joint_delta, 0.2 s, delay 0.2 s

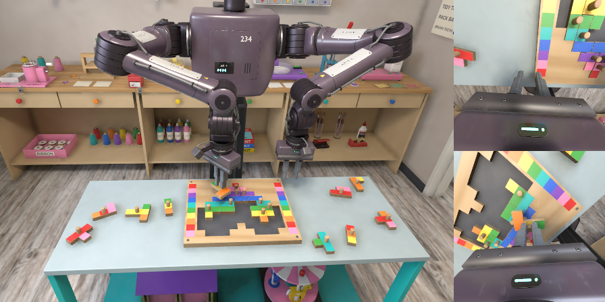R joints 97 21 -111 107 -71 1 42, 404 -52 76, -1 -1 -100, -74 -68 1, 10. L joints 106 46 -126 126 -64 -5 -17, 354 179 66, 0 -1 -100, -5 -100 1, 24. Torso joints 708. Base. Camera 1133 -96 651, -84 7 -53, 6 100 3

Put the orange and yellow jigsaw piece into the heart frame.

R493293499260510572734490 L528781472497438471347500 T501 B500500500
